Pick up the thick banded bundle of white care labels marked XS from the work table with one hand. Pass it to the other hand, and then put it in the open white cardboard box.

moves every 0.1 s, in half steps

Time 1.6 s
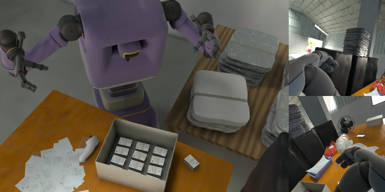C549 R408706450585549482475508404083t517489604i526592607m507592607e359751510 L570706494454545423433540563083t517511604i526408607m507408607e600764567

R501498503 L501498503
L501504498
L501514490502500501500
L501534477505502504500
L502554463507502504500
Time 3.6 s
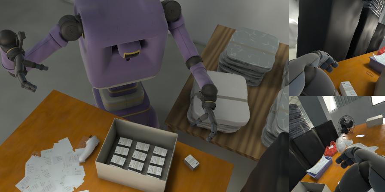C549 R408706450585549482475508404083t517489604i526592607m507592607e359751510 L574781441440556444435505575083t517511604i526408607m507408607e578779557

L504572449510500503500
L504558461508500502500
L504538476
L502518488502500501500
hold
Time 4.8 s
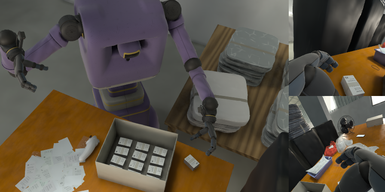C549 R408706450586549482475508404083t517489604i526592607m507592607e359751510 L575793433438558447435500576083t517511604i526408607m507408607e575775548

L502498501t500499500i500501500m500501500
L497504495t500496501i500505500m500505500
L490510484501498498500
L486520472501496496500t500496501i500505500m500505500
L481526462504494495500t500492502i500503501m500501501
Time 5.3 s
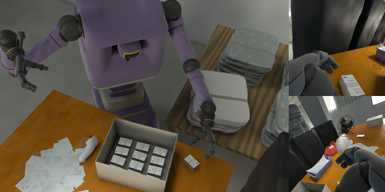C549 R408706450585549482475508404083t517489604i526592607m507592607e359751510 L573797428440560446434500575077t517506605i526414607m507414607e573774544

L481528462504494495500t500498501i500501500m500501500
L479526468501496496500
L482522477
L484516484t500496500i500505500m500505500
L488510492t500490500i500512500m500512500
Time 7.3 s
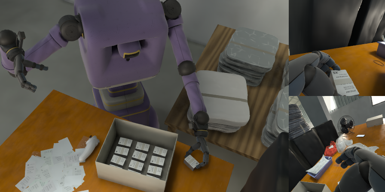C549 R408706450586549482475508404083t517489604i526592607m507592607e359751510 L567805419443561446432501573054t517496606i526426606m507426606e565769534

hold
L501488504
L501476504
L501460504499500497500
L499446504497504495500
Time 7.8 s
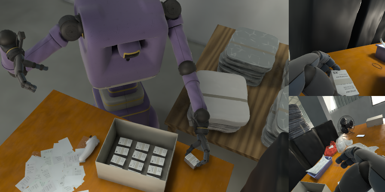C549 R408706450586549482475508404083t517489604i526592607m507592607e359751510 L567799420443562446432502573054t517496606i526426606m507426606e565769535

L499434502492508491500
L500426500485512487500
L501422503481516481500
L501420503480520479500
L502420501478520478500e536476499
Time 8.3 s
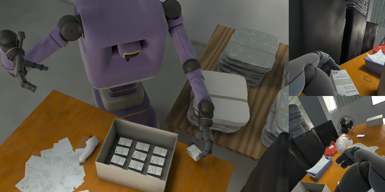C549 R408706450586549482475508404083t517489604i526592607m507592607e359751510 L567779419446563444445524580054t517496606i526426606m507426606e571768536

L500418500478520478500
L499420502478520478500
L501420503478520478500
L501422503480520479500
L499422502480520479500
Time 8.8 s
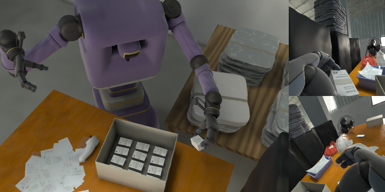C549 R408706450586549482475508404083t517489604i526592607m507592607e359751510 L568758419449563442469549581054t517496606i526426606m507426606e580760536

L496436505478520478500t500478498
L491450510478518478500
L485468514478518476500
L479484518478520476500
L476496522478520478500
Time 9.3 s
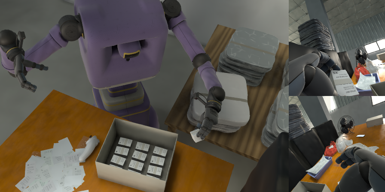C549 R408706450586549482475508404083t517489604i526592607m507592607e359751510 L564749421452562438496569572054t517496606i526426606m507426606e582757535

L474500523478520478500
R506498502502500501500 L472500522478520476500
R515502501504500501500t500505501i500494500m500494500 L472500520478520476500
R533508496512500502500t500503501i500498500m500499500 L474500521478520478500
R554514490518498504500t500514503i500490501m500494501 L474500521478520478500
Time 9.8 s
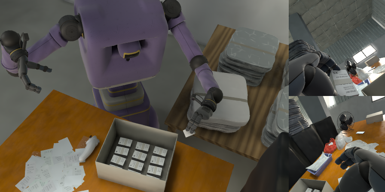C549 R413708449585551485475514404081t517493605i526589607m507589607e358749509 L556750426454559434525580555054t517496606i526426606m507426606e580762537

R564516490522498505500t500507501i500495500m500495500 L477500520482518479500
R566518490522498505500t500504500 L482498517485514482500
R564518490522498503500t500500499i500497499m500497499e475414500 L484498516486514485500
R554516490520500502500t500504500i500495500m500498500e485424493 L487500513487512487500
R542514493516500503500t500517501i500487500m500493500e509462473 L488498511489510490500
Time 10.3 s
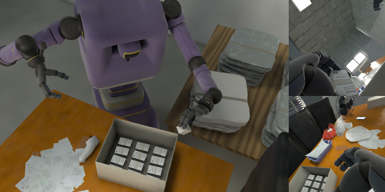C549 R430714446583556497475532409064t517502606i526581607m507581607e353730508 L551750429454557432543581539054t517496606i526426606m507426606e578763536

R542512493514500502500t500504500i500496500m500498500e528496454 L488500511490508491500
R542512493516500503500t500495499i500502500m500502500e540512444 L488498511490508491500
R556518491520498502500 L485498514490512486500
R580526486528498505500 L479498518483516482500
R597528481532498506500 L477500520480518479500
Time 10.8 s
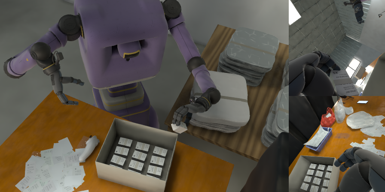C549 R446720443580559510475549417065t517501606i526581607m507581607e366732491 L546751432454555430558578523054t517496606i526426606m507426606e576764536

R601530481534498507500 L476502522478520478500
R600532484534498507500t500499500 L474498523478520476500
R600534484534500507500e593496446 L474500523478520476500
R598534484534502507500e590488456 L474500521478520476500
R597536486532502506500e583482464 L474500521480520479500
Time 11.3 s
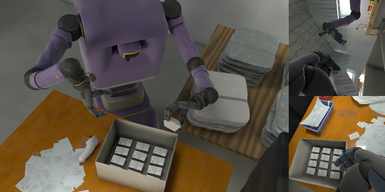C549 R473729438576558530471571436066t517499606i526581607m507581607e392732474 L539752437453551428576564496054t517496606i526426606m507426606e575763535

R599538488532502504500e588484470 L474498523478520478500
R597536488532504504500 L474500521478520476500
R595536487532504506500 L474500521480520477500
R597538488532504506500 L474500521480520479500
R592536488530504506500 L477498520480520479500
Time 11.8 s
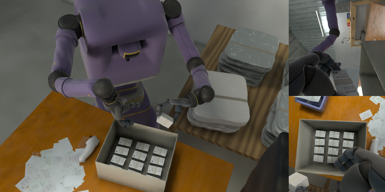C549 R500740435573551545464585461066t517499606i526581607m507581607e419729469 L532752442450548427585543470054t517496606i526426606m507426606e575762534

R583532489526504504500 L477498518482518479500
R568526493520502504500e588468508 L480498517485514482500
R546518496514502502500e563466508 L486498512489510488500
R526508498508502501500 L491498510494506494500
R510504501
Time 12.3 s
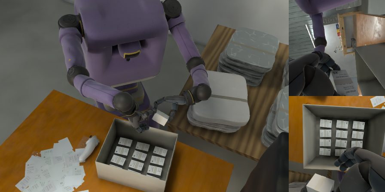C549 R514746434572546551461589475066t517499606i526581607m507581607e439722471 L528753445449546428586529458054t517496606i526426606m507426606e575761533

hold
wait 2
R497496503
hold
R497494503
R496492505
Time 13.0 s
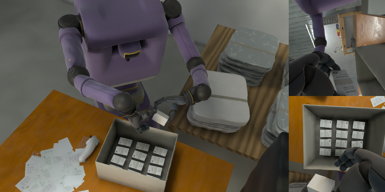C549 R514746433573546551461589475066t517499606i526581607m507581607e439722471 L528753445449546428586529458054t517496606i526426606m507426606e575761533

hold
hold
hold
R506504508502500501500t500505500i500496500m500496500
R513510513
R523518520t500505500i500496500m500496500
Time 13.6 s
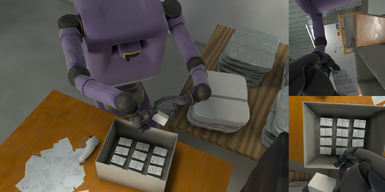C549 R516747435572546551461589476059t517503606i526578607m507578607e440723471 L528753445449546428586529458054t517496606i526426606m507426606e575761533

R530524525500498500500t500501500i500499500m500500499
R529524526t500507500i500495500m500498500
R526520523501500498500t500502500i500497500m500497500
R521516520t500508500i500494500m500497500
R518510516t500503500m500496500
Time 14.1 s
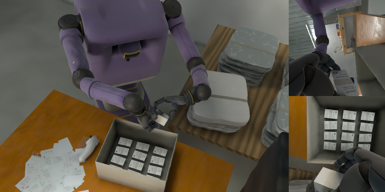C549 R523753441572545552462589476048t517510606i526573607m507573607e443727472 L528753445449546428586529458054t517496606i526426606m507426606e575761533

R513504513t500511500i500488500m500488500
R506502508t500510500i500488500m500488500
Rt500510500i500488500m500488500
Rt500501499i500498499m500499499
Rt501511497i500493497m500497498
Rt501520495i500488495m500494497
Rt502521495i500485495m500493498
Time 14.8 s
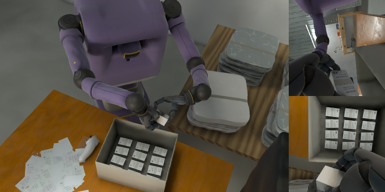C549 R525754442572545552462589476032t517517605i526565606m507565606e444728473 L528753445449546428586529458054t517496606i526426606m507426606e575761533

R499496504t502522495i500483495m500491498 L499498502
hold
Rm500491498
Lt500483499i500512499m500506500
Lt500494500i500504500m500502500
Lt500501500i500499500m500499500
Lt500503500i500497500m500497500
Lt500505500i500495500m500495500
hold
Lt500501500i500496500m500496500
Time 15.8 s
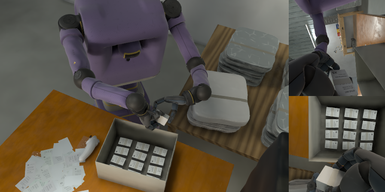C549 R525754442572545552462589476032t517516605i526564606m507564606e444728473 L528753445449546428586529458066t517502606i526420606m507420606e575761533

R497498503 Li500497500m500497500
L499496504t500505500i500493500m500493500
L505492510t500510498i500489500m500489500
L513486519
R499496502 L523478533
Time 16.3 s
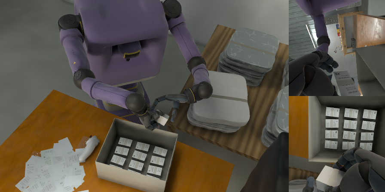C549 R525754442572545552462589476032t517516605i526564606m507564606e444728473 L530751447449546427586529458083t517510604i526409607m507409607e576761534

R500496500496498501500 L534474543
R502494492487496502500 L549476543
R506492483478494503500 L555482539e539496528
R506490475472490503500 L546492528
R507490471467488504500 L533496515
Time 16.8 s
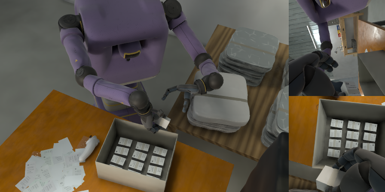C549 R527753437568555548462583458032t517516605i526564606m507564606e446725473 L543747457449546427586529458083t517511604i526408607m507408607e585762542

R508488469465488503500 L516496508
R508488469465490503500
R508488469463490503500
R508494469463488503500 L497498501
R502510469465488503500
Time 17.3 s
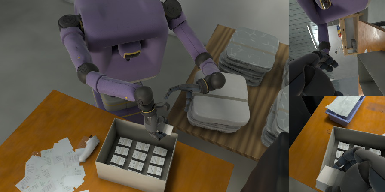C549 R530752427562571534467563429032t517516605i526564606m507564606e449721474 L544747457449546427586529458083t517511604i526408607m507408607e586761543

R495528469465488505500
R487550468463490503500e475526492
R481564467463490503500
R478570465463488503500
R481572468465488503500
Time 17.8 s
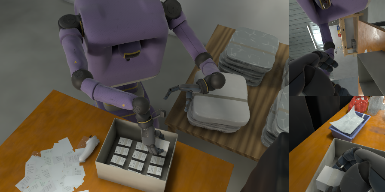C549 R526769416557581514475534409032t517516605i526564606m507564606e442729472 L544747457449546427586529458083t517511604i526408607m507408607e586761542

R479574468465488503500
R479572468463488503500
R480570470465490503500
R483566474470492503500
R487554481479494501500
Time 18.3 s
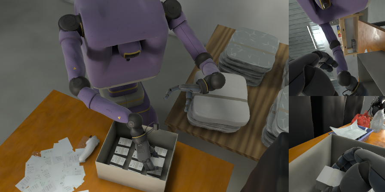C549 R522789407554584495484504401032t517516606i526564606m507564606e438741474 L544747457449546428586529458083t517511604i526408607m507408607e586761542

R492542491487496502500
R494532498
R497526501
R499518502
R499510504e512500502
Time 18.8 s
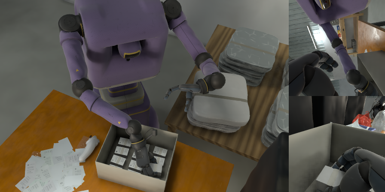C549 R522797406554584492485500401032t517516605i526564606m507564606e440746476 L544747457449546427586529458083t517511604i526408607m507408607e586761542

hold
R497500503
R497500503
Rt500522494i500484495
hold
hold
hold
L497498501
hold
L497498501
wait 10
Rt500517496i500488497m500494499
Rt500506499i500496499m500498499
Rt500499500i500501500m500501500
Rt500497500i500503500m500503500
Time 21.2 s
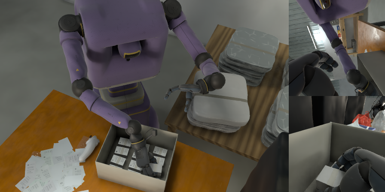C549 R521797406554584492485500401036t517515605i526566606m507566606e440745476 L544747457449546427586529458083t517511604i526408607m507408607e586762542

Rt500495500i500505500m500505500
Rt500493500i500507500m500507500
Rt500495500i500504500m500504500
Rt500498500
Rt500495500i500505500m500505500
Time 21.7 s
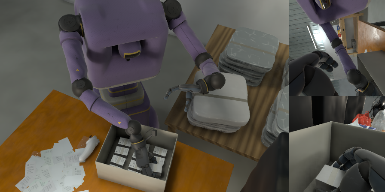C549 R521798406554584492485500401048t517508605i526572606m507572606e440745476 L544747457449546427586529458083t517511604i526408607m507408607e586762542

R497490503t500495500
R495482503
R492466504i500502500m500502500
R490452505t500495500i500505500m500505500
R491434503
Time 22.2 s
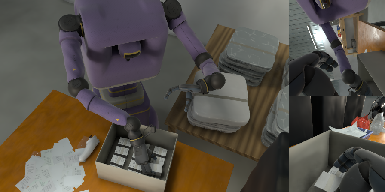C549 R520790406554584492485500401061t517502606i526579606m507579606e436743474 L544747457449546427586529458083t517511604i526408607m507408607e586762542

R494422504
R497410503e490456486
R499404504e494450487
R497406501e497454491
R499416504e501462492
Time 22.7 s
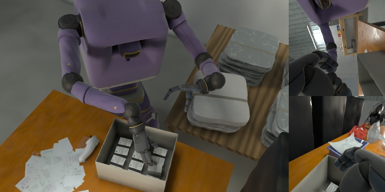C549 R519766406554584492485500401065t517500606i526581606m507581606e432732470 L544747457449546427586529458083t517511604i526408607m507408607e586761542

R499438502e504472495
R497460501
R497478501
hold
R499498504501500498500
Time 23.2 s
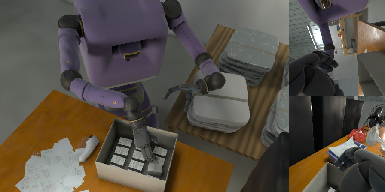C549 R519759406554584492485500401065t517500606i526581606m507581606e431727470 L544747457449546428586529458083t517511604i526408607m507408607e586762542

hold
hold
hold
hold
hold
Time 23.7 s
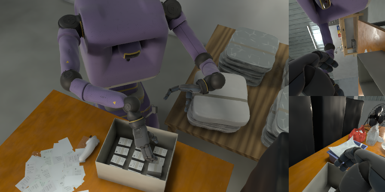C549 R519759406554584492485501401065t517500606i526581606m507581606e431728470 L544747457449546427586529458083t517511604i526408607m507408607e586762542

hold
hold
hold
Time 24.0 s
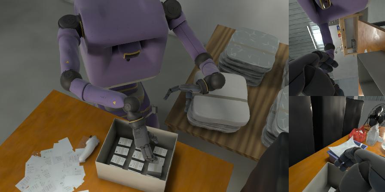C549 R519759406554584492485501401065t517500606i526581606m507581606e431728470 L544747457449546427586529458083t517511604i526408607m507408607e586762542

hold
hold
hold
hold
hold
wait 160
done
